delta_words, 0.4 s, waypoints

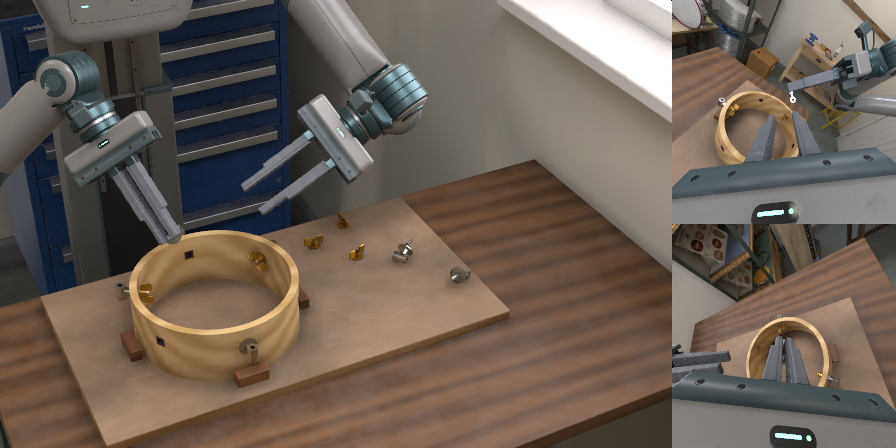R -235 935 1299, 54 72 -43, -84 52 -17, 7. L -108 919 1370, -80 45 -40, -60 -61 51, 32. Camera 1152, 0 58 82, 100 -1 0

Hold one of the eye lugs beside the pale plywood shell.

R right 68 up 11 away 25 tipaway 5 cw 14 tipright 15 close 7 L right 1
